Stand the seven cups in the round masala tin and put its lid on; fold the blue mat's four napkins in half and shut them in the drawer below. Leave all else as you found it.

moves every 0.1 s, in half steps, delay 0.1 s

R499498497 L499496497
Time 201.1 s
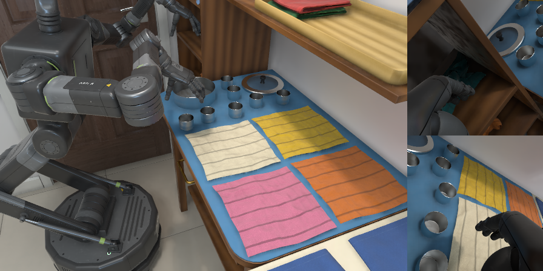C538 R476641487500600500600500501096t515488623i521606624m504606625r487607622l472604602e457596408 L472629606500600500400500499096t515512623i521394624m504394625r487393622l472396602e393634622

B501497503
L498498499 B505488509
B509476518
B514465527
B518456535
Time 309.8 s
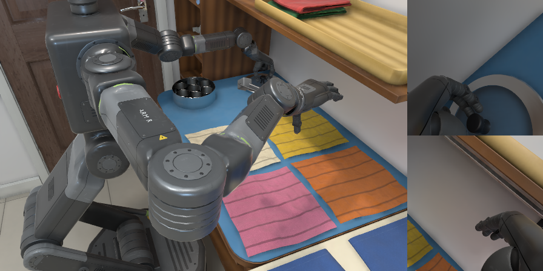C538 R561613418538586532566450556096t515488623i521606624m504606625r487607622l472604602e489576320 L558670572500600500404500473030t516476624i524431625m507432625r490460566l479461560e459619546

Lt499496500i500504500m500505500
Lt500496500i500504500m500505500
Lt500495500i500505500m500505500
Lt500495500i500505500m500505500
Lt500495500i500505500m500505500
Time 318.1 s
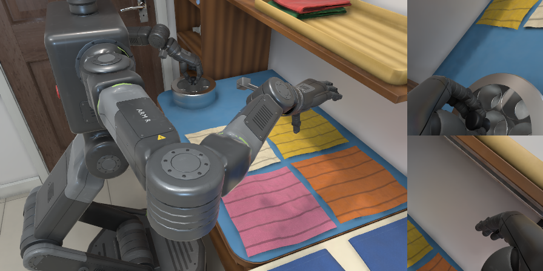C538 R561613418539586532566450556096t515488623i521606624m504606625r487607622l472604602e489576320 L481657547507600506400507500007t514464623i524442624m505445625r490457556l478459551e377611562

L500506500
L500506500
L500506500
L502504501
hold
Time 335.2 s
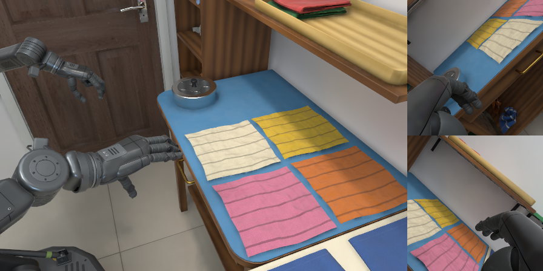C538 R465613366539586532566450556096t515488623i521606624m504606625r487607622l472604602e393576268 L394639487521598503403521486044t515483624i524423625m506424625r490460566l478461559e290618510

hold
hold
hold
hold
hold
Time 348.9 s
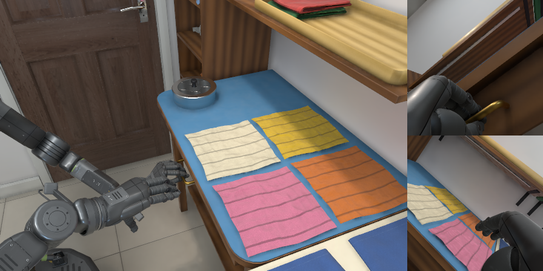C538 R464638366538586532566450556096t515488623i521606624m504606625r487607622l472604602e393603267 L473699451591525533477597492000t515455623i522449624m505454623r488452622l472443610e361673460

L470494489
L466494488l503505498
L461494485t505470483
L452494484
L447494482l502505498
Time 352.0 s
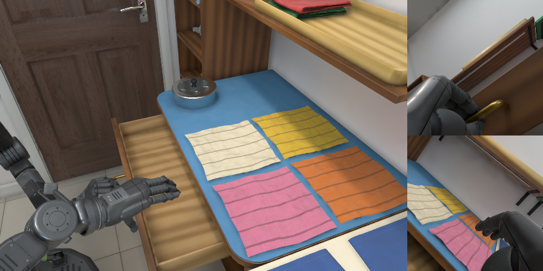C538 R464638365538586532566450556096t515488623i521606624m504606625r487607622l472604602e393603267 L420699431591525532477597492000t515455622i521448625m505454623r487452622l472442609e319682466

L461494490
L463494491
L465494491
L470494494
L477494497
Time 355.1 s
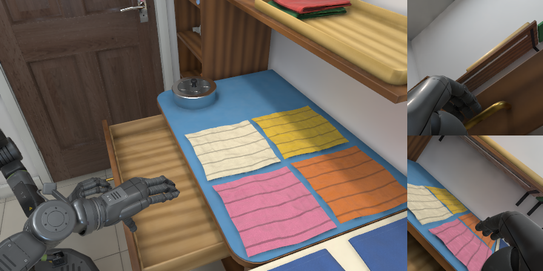C538 R464638365539586532566450556096t515488623i521606624m504606625r487607622l472604602e393603267 L412699429591524533477597492034t515478624i521429625m504429625r488428621l473426609e314682466

L496498500
L492496499
L484496497
L478494495
L473492493
L471488492
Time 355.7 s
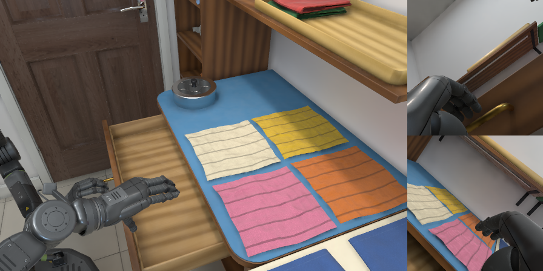C538 R464638365539586532566450556096t515488623i521606624m504606625r487607622l472604602e393603267 L408698427591524533477597492034t515478624i521429625m504429625r488428621l473426609e311681466

L474478495499500502500
L480466500498500504500
L489448506498500506500
L500432511496500509500
L510424517494500513500
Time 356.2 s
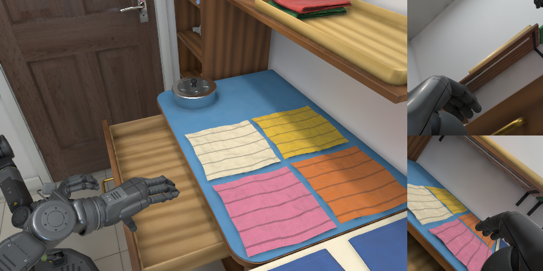C538 R464638365539586533566450556096t515488623i521606624m504606625r487607622l472604602e393603267 L403688427590528532474596490034t515478624i521429625m504429625r488428621l473426609e305679470

L518422525496500515500
L524432530494502519500
L527442533492504523500
L531452535491504527500
L534460538490504528500
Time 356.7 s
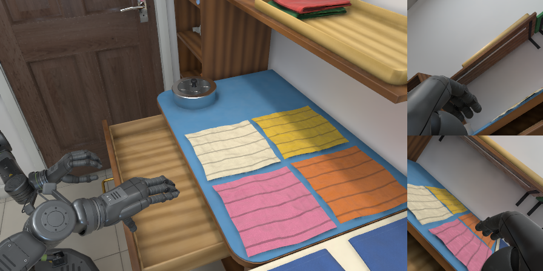C538 R464638365539586533566450556096t515488623i521606624m504606625r487607622l472604602e393603267 L409671434584547529456589485034t515478624i521429625m504429625r488428621l473426609e302677474

L537464540489504530500
L537466540491504531500e550500521
L537466540491506531500e566498528
L537466540491506531500e577496529
L536466537488506532500e586492528
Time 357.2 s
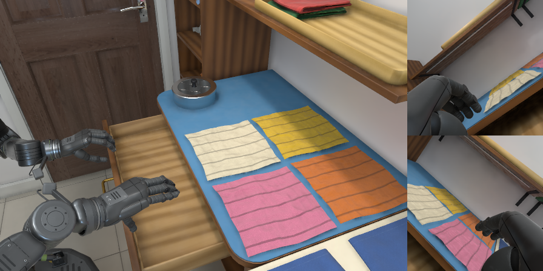C538 R464638365539586532566450556096t515488623i521606624m504606625r487607622l472604602e393603267 L418662444568570520432571481034t515478624i521429625m504429625r488428621l473426609e317677480

L537468535488504532500e591484526
L533472534490504533500e590480523
L530474530491506531500
L528480527493506532500
L526484526492504534500
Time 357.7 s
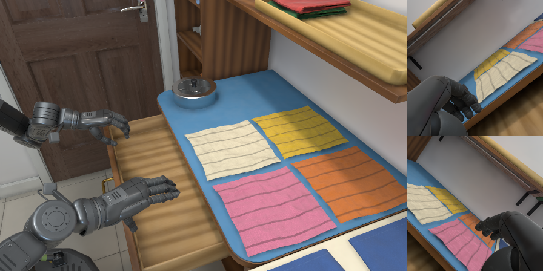C538 R464638365539586532566450556096t515488623i521606624m504606625r487607622l472604602e393603267 L427655453545589511414546479034t515478624i521429625m504429625r488428621l473426609e340671486

L524488521493504532500
L522488520493504532500
L522488520493504532500
L522488520492504529500
L518490519493504527500
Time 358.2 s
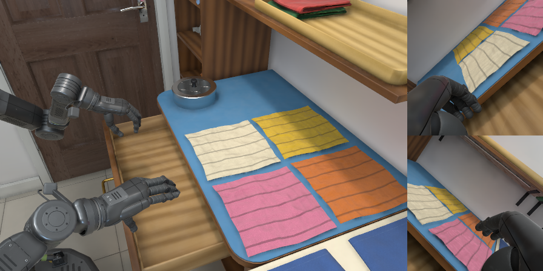C538 R464638365539586532566450556096t515488623i521606624m504606625r487607622l472604602e393603267 L432653458516599504403517481034t515478624i521429625m504429625r488428621l473426609e358663486

L515492515495504522500
L511494511497502516500
L506496507498500510500
hold
hold
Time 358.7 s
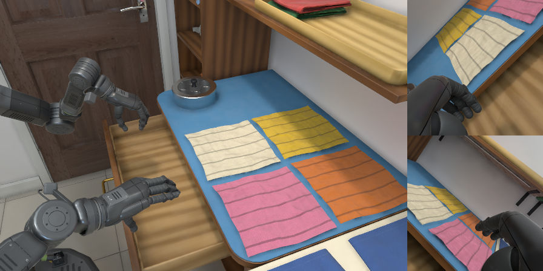C538 R464638366538586532566450556096t515488623i521606624m504606625r487607622l472604602e393603267 L435652461500600500401500483034t515478624i521429625m504429625r488428621l473426609e365659486

hold
hold
R496498505503500503500
R491496511511500511500
R484494517517502516500
R480494522525502524500
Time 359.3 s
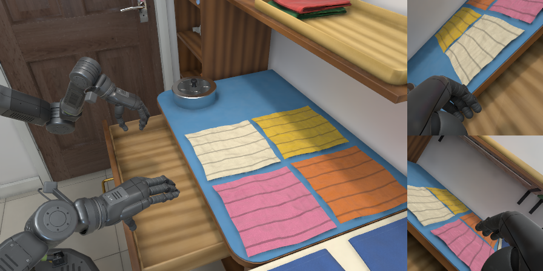C538 R463638367534587537569450553096t515488623i521606624m504606625r487607622l472604602e393603267 L435652461500600500402500483034t515478624i521429625m504429625r488428621l473426609e365659486

R475492528532502531500
R472486534538504538500
R468480539544506545500
R465474542549506554500
R465468542555506560500
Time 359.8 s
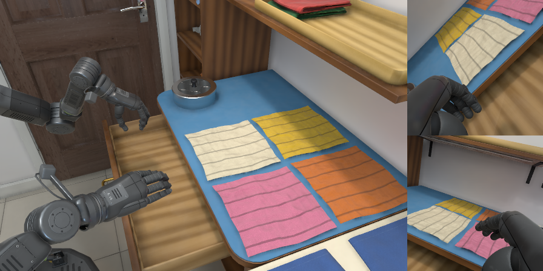C538 R455634377507576565586462534096t515488623i521606624m504606625r487607622l472604602e394605268 L435652461500600500402500483034t515478624i521429625m504429625r488428621l473426609e365659486

R467458540560508569500
R471448538564508575500
R477440534566508580500
R486434529569510588500
R495432522570510595500
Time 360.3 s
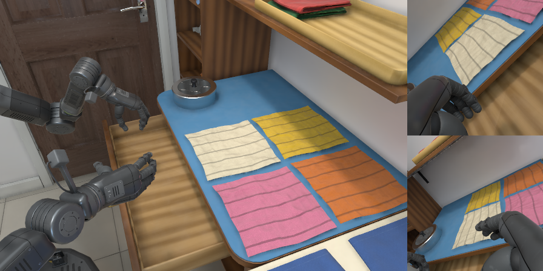C538 R447619388479519596597514519096t515488623i521606624m504606625r487607622l472604602e396607269 L435652461500600500402500483034t515478624i521429625m504429625r488428621l473426609e365659486

R506432511572508601500
R520434504573508603500
R530442496575508608500
R540452489575508610500
R546466483575506610500e510510507
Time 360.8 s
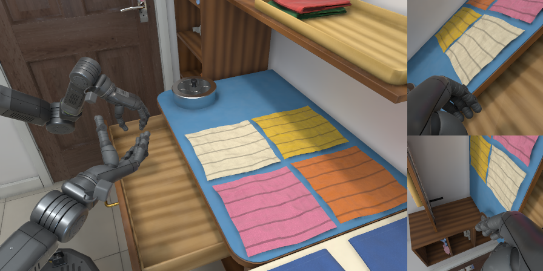C538 R453600388509442581552572546096t515488623i521606624m504606625r487607622l472604602e399610270 L435652461500600500402500483034t515478624i521429625m504429625r488428621l473426609e365659486

R550482480576506613500e510512507
R551498476578504614500e510510507
R551512476576506611500
R546526478575506608500
R538538482574506608500
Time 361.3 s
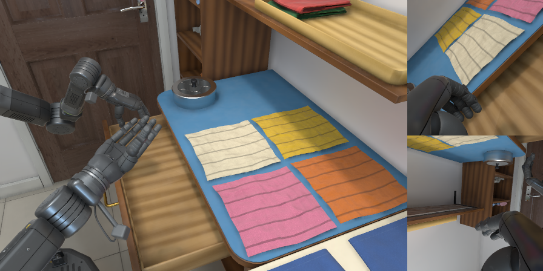C538 R471599380579448532489540591096t515488623i521606624m504606625r487607622l472604602e402613272 L435652461500600500402500483034t515478624i521429625m504429625r488428621l473426609e365659486

R530548485571508602500e509508508
R522554490569510599500e509506508
R513556495565512593500e509508508
R503558497560514589500e509506508
R496556500556516583500
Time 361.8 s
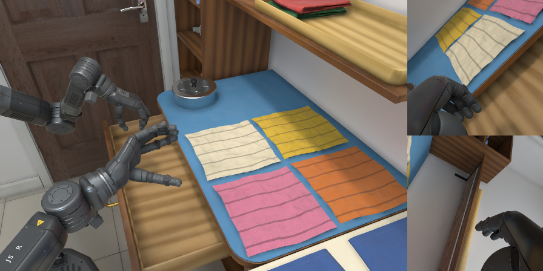C538 R478616376597522512496464593096t515488623i521606624m504606625r487607622l472604602e404615274 L435652461500600500402500483034t515478624i521429625m504429625r488428621l473426609e365659486

R490552502552516577500
R487548505546516570500 L497496501
R482542506539516562500
R482534507534516554500e507500505
R482530507528514547500
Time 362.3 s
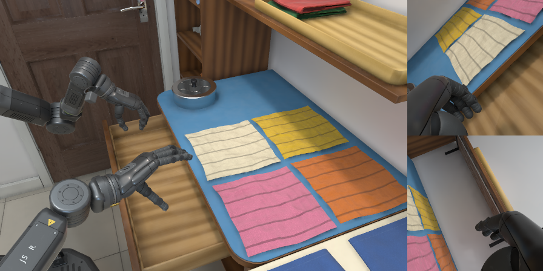C538 R475632377566572521543440567096t515488623i521606624m504606625r487607622l472604602e406617276 L435652461500600500402500483034t515478624i521429625m504429625r488428621l473426609e365659486

R482524506522512540500
R485520504519510532500
R488514503514508523500
R490508502509506515500
R494500504503502508500
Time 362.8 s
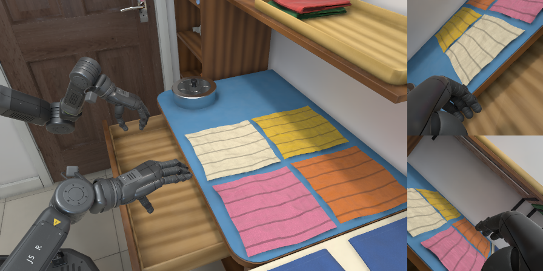C538 R470639378544584530567446551096t515488623i521606624m504606625r487607622l472604602e407618277 L435652461500600500402500483034t515478624i521429625m504429625r488428621l473426609e365659486

R497498503
R497498501500500500500
hold
hold
hold
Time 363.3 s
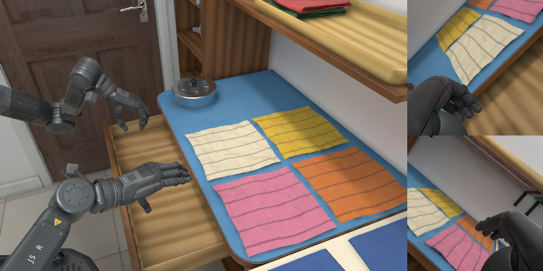C538 R470639379543585531569447550096t515488623i521606624m504606625r487607622l472604602e407618277 L435652461500600500402500483034t515478624i521429625m504429625r488428621l473426609e365659486

hold
R497496501
hold
R498496499
hold
R497496501
Rt500501501i500499501m500498500r500498500l500499501 Lt500502500i500498500m500498500r500498500l500498500
R496498505t500507501i500493501m500493500r500493500l500495503 Lt500505500i500495500m500495500r500495500l500495500
R493502510497502503500t500511501i500488501m500488500r500488500l500492504 L497500501
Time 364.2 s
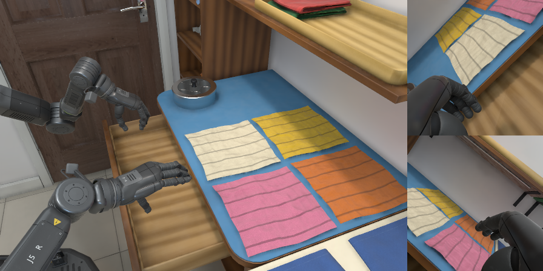C538 R470639379543585531569447550096t515490624i521603625m504604625r488604622l472603603e407618277 L435652461500600500402500483038t515480624i521427625m504427625r488426621l473424609e365659486

R488508517495502507500t500515501i500486501m500488500r500488500l501492504 L498502499
R485512524493502510500t500513500i500488500m500488500r500488500l501492504 L498506499
R483518534492504514500t500512500i500489500m500488500r500488500l500493503 L499508497
R481522540488506517500t500513500i500489500m500488500r500488500l500491502 L497508497500498500500
R477526543488506519500t500507500i500490500m500488500r500489500l500488501 L497508497
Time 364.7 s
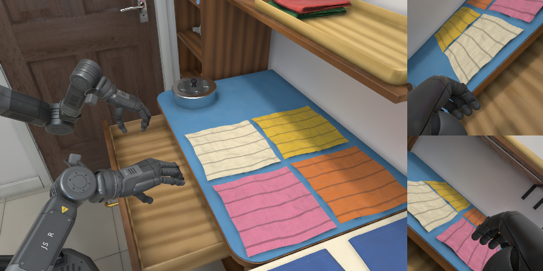C538 R466644385534591524576459550058t515510624i521583626m504584625r488584622l472590609e415624285 L436654460500600500402500482044t515483624i521424625m504424625r488423621l473421609e364660485

R477524543488504519500t500504500i500495500m500495500r500495500l500489500 L497508497500498500500
R478524541488504517500t500503500i500497500m500496500r500496500l500496500e541516557 L498508495
R478522541488504517500l500498500e539512560 L498510495500498500500
R480524542488506519500t500503500i500496500 L500510496
R479524543488506519500t499500500i500499500l500499500 L500508496
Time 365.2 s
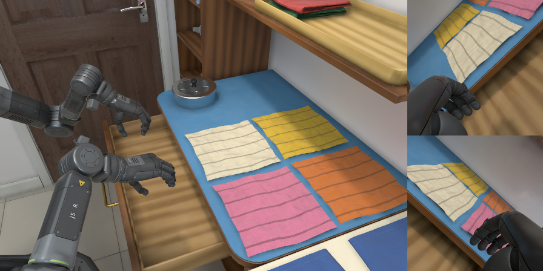C538 R460652396518598512584478550045t515516624i521576626m504577625r488577622l472579609e425630301 L436657459500600500402500481044t515483624i521424625m504424625r488423621l473421609e363661484

R477524543488504517500t500501500 L498508495500498500500
R478524541488504517500 L497508497
R481522535489504515500 L497508497501498498500
R485518530492504514500 L499506497
R488512523493504510500 L499504497
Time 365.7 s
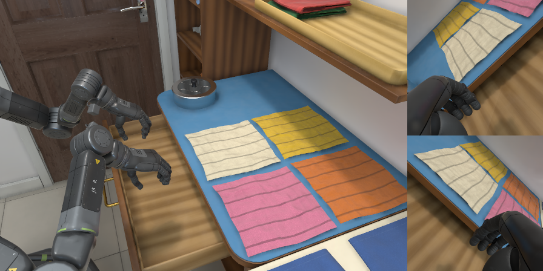C538 R455658406503600502588496548044t515517624i521576626m504577625r488577622l472579609e431633317 L436659458500600500402500479044t515483624i521424625m504424625r488423621l473421609e362663484

R492506514496502505500 L499502497
R495502507499500502500
hold
R498498499500500500500
hold
hold
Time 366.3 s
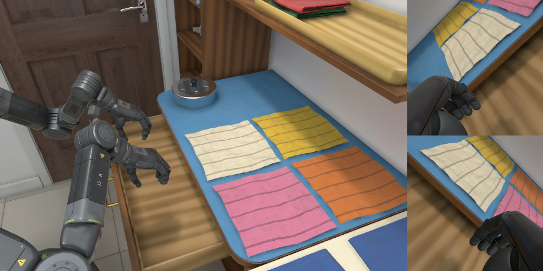C538 R454660408500600500588500547044t515517624i521576626m504577625r488577622l472579609e432634320 L436660457500600500402500479044t515483624i521424625m504424625r488423621l473421609e362663483

hold
hold
R498498499 L496496498
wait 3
R498494499 L498494499
R498478499e485508509 L498478499e499484491
R498460499501500498500e471510516 L498460499e494466484
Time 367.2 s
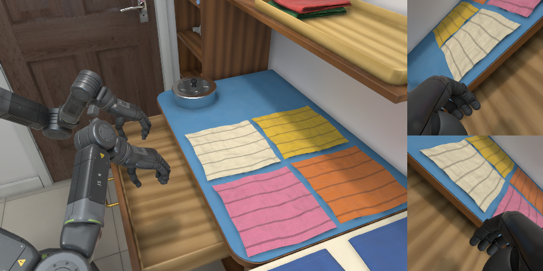C538 R454658408500600500588500547044t515517624i521576626m504577625r488577622l472579609e431634321 L436658457500600500402500479044t515483624i521424625m504424625r488423621l473421609e362662483

R496450500e465502520 L498450499e491456481
R496458498e467498521 L496458500e489460480
R500468500e467498521 L500466500e486464481
R501484503e472512520 L500484500e490480483
R499498502499500502500e481520518 L500498500e497498488
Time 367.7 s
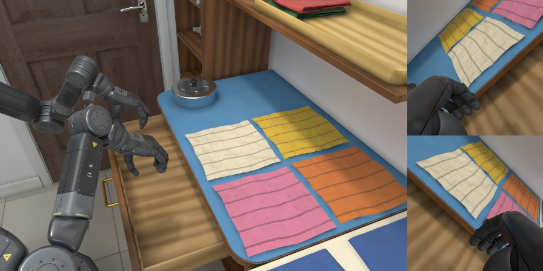C538 R454648408501600500588499547044t515517624i521576626m504577625r488577622l472579609e422635326 L436648457501600500402501479044t515483624i521424625m504424625r488423621l473421609e359652478

R498502499
hold
hold
hold
B502500500
